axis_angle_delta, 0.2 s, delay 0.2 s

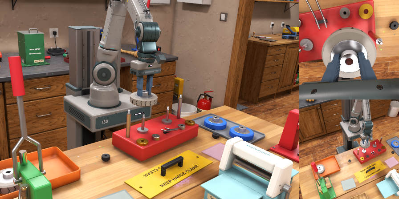R 440 -65 227, 0 -1 -100, 2 -100 1, 31. Base. Camera 1319 -788 599, -72 61 -33, 63 77 7

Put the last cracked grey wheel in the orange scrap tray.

position: -0.4 -7.8 2.4; rotation: 0.79 -0.61 -0.06 0.1; gripper: 0.0
base: 0.0 0.0 0.0
